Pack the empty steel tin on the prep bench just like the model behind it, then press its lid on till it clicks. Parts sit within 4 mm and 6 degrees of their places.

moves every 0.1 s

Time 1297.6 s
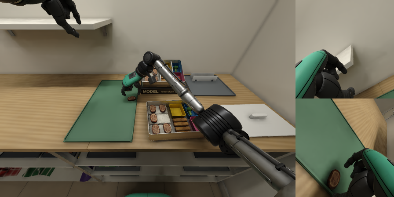C542 R477590355494598519402498481041t515508625i515585625m507543574r490540566l478539560e551565290 L444510343500582558503558419020t516478624i515428626m506457574r490460566l479461560e380519250 E500534

R500520500
R500513499
R500507499
R500502500
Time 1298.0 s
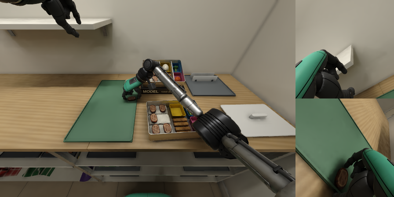C542 R477596355494598519402498481041t515508625i515585625m507543574r490540566l478539560e551568289 L444510343500582558503558419020t516478624i515428626m506457574r490460566l479461560e380519250 E500534

hold
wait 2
R500500500t500502499i500497500
Rt500504500i500494500
Rt500504500
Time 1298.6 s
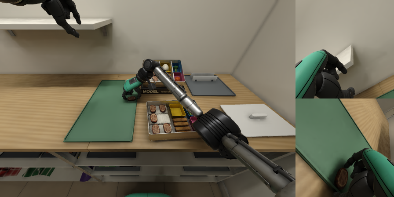C542 R477596355494598519402498481038t515510624i515583625m507543574r490540566l478539560e551568289 L444510343500582558503558419020t516478624i515428626m506457574r490460566l479461560e380519250 E500534

Rt500505500
Ri500495500
Rt500503500i500495500
Rt500498500i500495500
Ri500495500
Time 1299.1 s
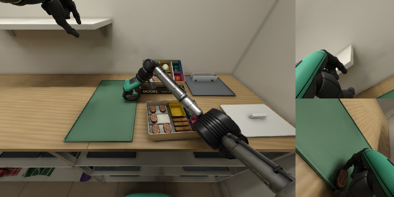C542 R477596355494598519402498481034t515512624i514579625m507543574r490540566l478539560e551568289 L444510343500582558503558419020t516478624i515428626m506457574r490460566l479461560e380519250 E500534

Ri500495500
Rt501503500i501498500r500500499
Rt500503500m500500498r500501498l501500499
Rt500503500i501498500l501500498
Rt500502500m500500498r500501498
hold
Rm500500499r500500499
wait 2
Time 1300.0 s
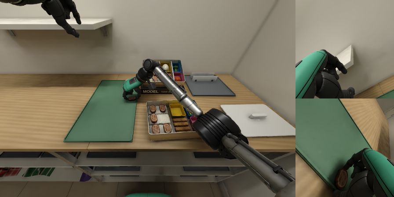C542 R477596355494598519402498481033t515514624i515579625m507543572r490541564l479539558e551568289 L444510343500582558503558419020t516478624i515428626m506457574r490460566l479461560e380519250 E500534

R500494500
R500487500
R500478500
R500473500500500499500t500502500i500497500
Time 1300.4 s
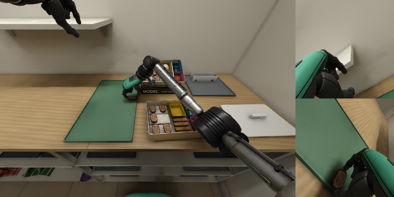C542 R477591355494598519402498481030t515515624i515577625m507543572r490541564l479539558e551566290 L444510342500582558503558419020t516478624i515428626m506457574r490460566l479461560e380519250 E500534

R500475500
Rt500501500i500499500m500500503r500500503l500500502
Rt500505500i500495500
R500500500i500495500
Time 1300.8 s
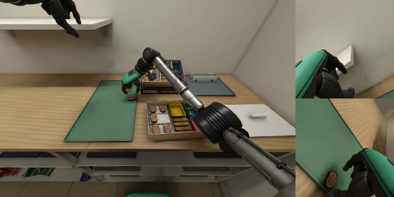C542 R477585355495598519402499481027t515517624i515575625m507543574r490540566l479539559e550563291 L444510343500582558503558419020t516478624i515428626m506457574r490460566l479461560e380519250 E500534

Rt500505500i500495500
Rt500504500i500495500
Rt500504500i500495500
Rt500504500i500495500
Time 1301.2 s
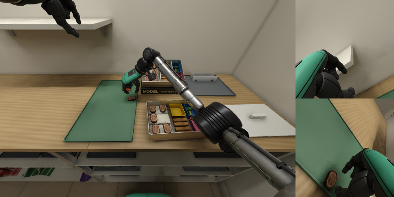C542 R477585355495598519402499481018t515523625i515568626m507543574r490541566l479539560e550563291 L444510343500582558503558419020t516478624i515428626m506457574r490460566l479461560e380519250 E500534

Rt500505500i500495500
R500497500t499505500i500495500
R500493500t499505500i500495500
R500489500t500505500i501494500
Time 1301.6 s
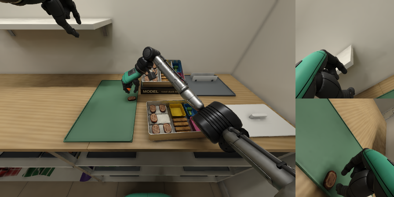C542 R477584355495598519402499481010t515528625i515562626m507543574r490541566l479539560e550562291 L444510342500582558503558419020t516478624i515428626m506457574r490460566l479461560e380519250 E500534

R500487499t500501500i500499500
R499489499500501500500t500494500i499510500
R497494500500502500500t500487500i499517500
R497499501t500483500i499520500
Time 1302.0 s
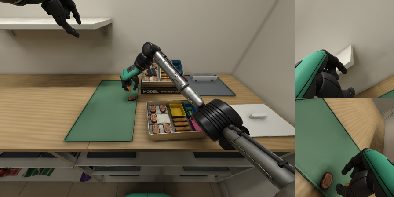C542 R477580355495598519402499482016t515525625i515568626m507544575r490541566l479539560e550561292 L444510343500582558503558419020t516478624i515428626m506457574r490460566l479461560e380519250 E500534

Rt500484500i500517500
hold
hold
hold
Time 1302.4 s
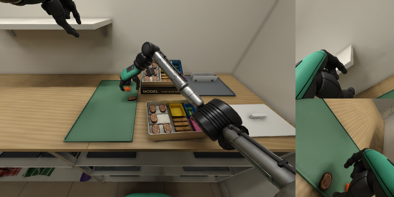C542 R476580355495598519402499483040t515509625i515585626m507544575r490541566l479539560e549560292 L444510343500582558503558419020t516478624i515428626m506457574r490460566l479461560e380519250 E500534

hold
Rt500499500
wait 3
R502506499
R504513499500499501500
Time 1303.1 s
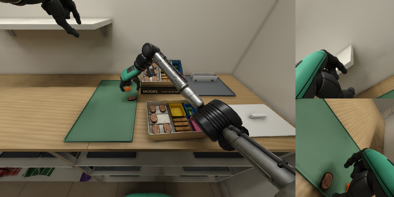C542 R477582355495598519402499483042t515508625i515585626m507544575r490541566l479539560e550561292 L444510343500582558503558419020t516478624i515428626m506457574r490460566l479461560e380519250 E500534

R503519500
R501522500500500501500
R500525500
R500524499
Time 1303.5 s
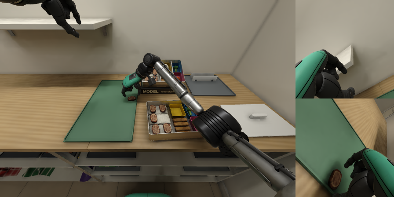C542 R477591355494598519402498482042t515508625i515585626m507544575r490541566l479539560e551566290 L444510342500582558503558419020t516478624i515428626m506457574r490460566l479461560e380519250 E500534

R500519500
R500513500
R500506500
hold
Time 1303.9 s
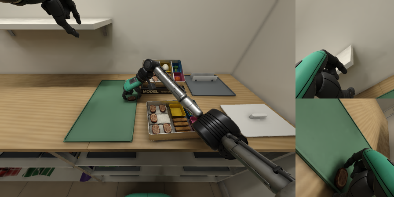C542 R477596355494598519402498482041t515508625i515585626m507544575r490541566l479539560e551568289 L444510343500582558503558419020t516478624i515428626m506457574r490460566l479461560e380519250 E500534

hold
Rt500504500i500497500
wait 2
Rt500503500i500496500
Rt500503500
Rt500503500
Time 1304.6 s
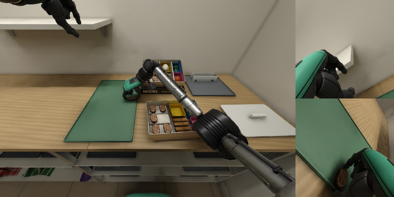C542 R477596355494598519402497482035t515513625i514582626m507544575r490541566l479539560e551568289 L444510343500582558503558419020t516478624i515428626m506457574r490460566l479461560e380519250 E500534

Rt500503500i500496500
Rt500499500
Ri500496500
Ri501495500
hold
Ri501494500
hold
Rt500502500i500498500
Rm500500498r500500498l500500499
Rt501503499i501497499l500500498
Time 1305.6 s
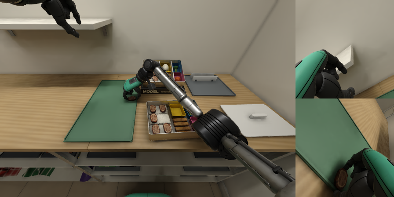C542 R477596355494598519402497482033t515513625i514579626m507544574r490541566l479539560e551568289 L444510343500582558503558419020t516478624i515428626m506457574r490460566l479461560e380519250 E500534

Rm500500498r500500498
Rt500502500m500500498
Rr500500499
hold
hold
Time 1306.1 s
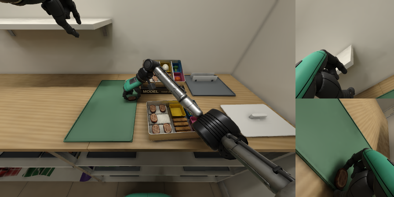C542 R477596355494598519402498482032t515514625i515579625m507544571r490540564l479539558e551568289 L444510343500582558503558419020t516478624i515428626m506457574r490460566l479461560e380519250 E500534

R500494500
R500487500
R500478500500500499500
R500472499t500501500i500497500
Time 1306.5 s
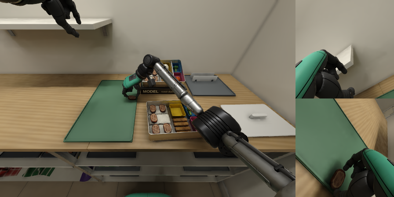C542 R477590355495598519402499482030t515515625i516576625m507544571r490540564l479539558e551566290 L444510342500582558503558419020t516478624i515428626m506457574r490460566l479461560e380519250 E500534

R500475499
Rt500502499i500498500
Rt500503500m500500503r500500502l500500502
Rt500505500i500496500
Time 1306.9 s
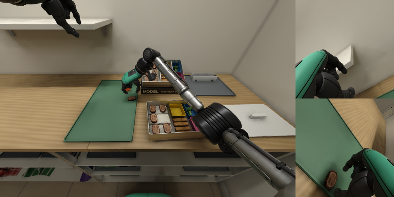C542 R477585355495598519402499482026t515518624i515574625m507543573r490540565l478539559e550563291 L444510343500582558503558419020t516478624i515428626m506457574r490460566l479461560e380519250 E500534

hold
Rt500505500i500497500
Rt500504500i500497500
Rt500504500i500497500
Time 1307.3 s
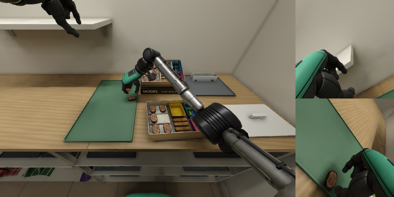C542 R477585355495598519402499482019t515523624i516570625m507544574r490540566l478539560e550563291 L444510343500582558503558419020t516478624i515428626m506457574r490460566l479461560e380519250 E500534

R500499500t500504500i500497500
R500497500t500504500i500497500
R500493500t500504500i500497500
R500489499t500505500i500497500
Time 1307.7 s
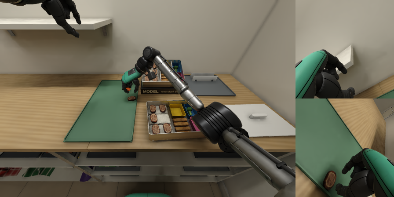C542 R477583355495598519402499482012t515528624i516566625m507544574r490540566l478539560e550563291 L444510343500582558503558419020t516478624i515428626m506457574r490460566l479461560e380519250 E500534

R500487499t499502500i499499500
R499489500t499491500i499508500
R497495501500499499500t500485500i500514500
R496499501t500481500i500518500e499494502
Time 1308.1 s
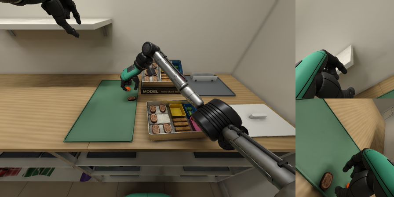C542 R476580355496598519402499481026t515519625i515575625m507544574r490540566l478539560e549561292 L444510343500582558503558419020t516478624i515428626m506457574r490460566l479461560e380519250 E500534

Ri500513500e502496502
Rt500492500
hold
hold
